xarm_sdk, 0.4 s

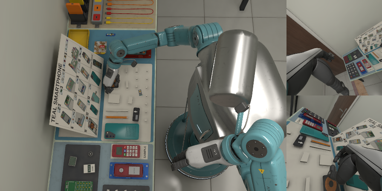R 454 -279 877, -3 12 -99, 77 64 6, 4, tips 18 33 107, 19 61 108, 7 43 75. L 256 198 1483, 0 0 -100, -100 0 0, 96, tips 15 12 123, 21 -106 124, 4 -106 125. Base. Camera 387 268 2296, -4 -32 -95, -97 24 -4
right.set_servo_cartesian([454.4, -278.5, 876.6, 176.7, -6.6, 130.1])
right.set_gripper_position(32)
right.move_thumb(18.0, 33.5, 106.9)
right.move_index(18.5, 60.8, 108.2)
right.move_middle(6.6, 43.4, 74.6)
left.set_servo_cartesian([256.1, 198.2, 1483.3, 180.0, -0.1, -90.0])
left.set_gripper_position(850)
left.move_thumb(15.2, 12.0, 123.1)
left.move_index(21.2, -105.7, 124.2)
left.move_middle(4.1, -106.2, 125.3)
base.move(0.0, 0.0, 0.0)

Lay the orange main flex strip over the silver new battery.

right.set_servo_cartesian([503.4, -202.4, 867.6, 175.2, -6.8, 147.9])
right.set_gripper_position(29)
right.move_thumb(18.0, 33.4, 106.2)
right.move_index(18.2, 60.6, 107.7)
right.move_middle(6.6, 43.4, 74.7)
left.set_servo_cartesian([255.7, 198.4, 1483.2, 179.9, -0.1, -90.0])
